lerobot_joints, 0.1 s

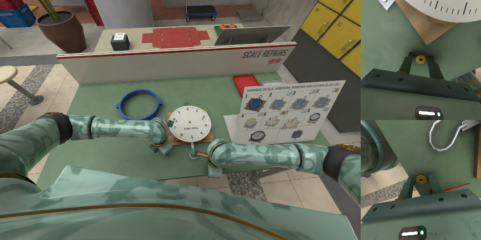R joints 53 31 -102 114 71 -93 26, 263 -97 12, 0 0 -100, 100 8 0, 38. L joints 47 36 -89 110 73 -95 72, 308 129 12, 0 -1 -100, -57 -82 1, 38. Torso joints 410. Base. Head 9 58. Camera 110 11 632, 52 9 -85, 16 -99 0
{"right_j1.pos": 53.0, "right_j2.pos": 30.5, "right_j3.pos": -101.5, "right_j4.pos": 114.1, "right_j5.pos": 71.3, "right_j6.pos": -93.4, "right_j7.pos": 25.7, "right_grip.pos": 35, "left_j1.pos": 47.2, "left_j2.pos": 35.6, "left_j3.pos": -88.7, "left_j4.pos": 109.9, "left_j5.pos": 73.4, "left_j6.pos": -94.6, "left_j7.pos": 71.7, "left_grip.pos": 35, "t1.pos": 410.1, "forward.pos": 0.0, "left.pos": 0.0, "turn_left.pos": 0.0, "pan.pos": 9.4, "tilt.pos": 58.1}

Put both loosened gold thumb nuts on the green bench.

{"right_j1.pos": 54.9, "right_j2.pos": 31.1, "right_j3.pos": -101.2, "right_j4.pos": 117.6, "right_j5.pos": 74.0, "right_j6.pos": -96.2, "right_j7.pos": 28.2, "right_grip.pos": 35, "left_j1.pos": 48.8, "left_j2.pos": 36.3, "left_j3.pos": -89.0, "left_j4.pos": 113.3, "left_j5.pos": 74.1, "left_j6.pos": -97.2, "left_j7.pos": 72.0, "left_grip.pos": 35, "t1.pos": 410.1, "forward.pos": 0.0, "left.pos": 0.2, "turn_left.pos": 0.0, "pan.pos": 9.4, "tilt.pos": 58.0}
